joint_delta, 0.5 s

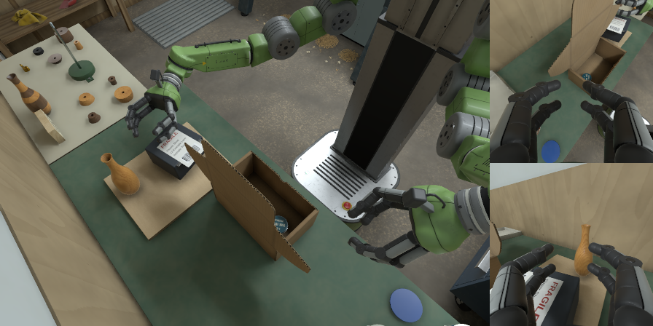R joints 25 5 56 36 101 -69 27, 732 -272 1003, 84 54 -6, 54 -84 3, 53, tips 18 -34 147, 18 34 146, -18 34 147, -18 -34 146. L joints 25 15 69 54 114 -158 112, 593 260 1111, 43 -51 -75, -77 -64 0, 32, tips 18 24 146, 18 -24 146, -18 -24 146, -18 24 146. Torso joints 652. Base. Camera 828 266 1610, -31 -41 -86, -75 66 -5

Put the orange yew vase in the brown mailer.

R462607381459553628375501t500500500i500500500m500500500r500500500 L500498503499502498502501t500500500i500500500m500500500r500500500 B500500500
